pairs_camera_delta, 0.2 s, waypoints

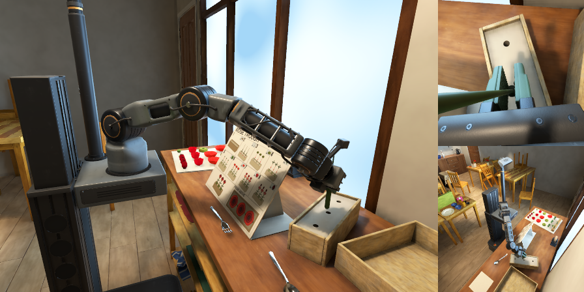R 338 117 763, 58 48 65, 64 22 -74, 13. Base. Camera 500, 0 -96 -28

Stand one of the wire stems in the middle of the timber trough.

position x=+10 y=+9 z=+11 rotation rx=+0.1 ry=+0.1 rz=-0.2 grip=-13 | base forward=+0 left=+0 turn_left=+0.0
